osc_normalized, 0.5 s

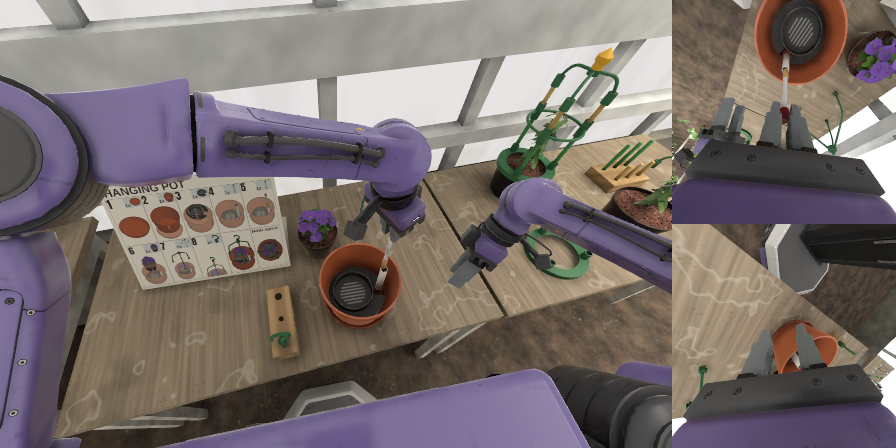R 336 -324 188, -18 39 -90, -72 57 39, 34. L 397 -173 312, 9 -19 -98, 91 42 0, 13. Base. Head -10 54. Camera 122 -14 743, 58 -10 -81, -17 -99 0

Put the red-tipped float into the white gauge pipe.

[0.000, 0.000, 0.000, 0.000, 0.000, 0.000, 0.27, 0.003, -0.007, -0.002, 0.000, 0.000, 0.000, 0.77, 0.000, 0.000, 0.000, 0.000, 0.000]
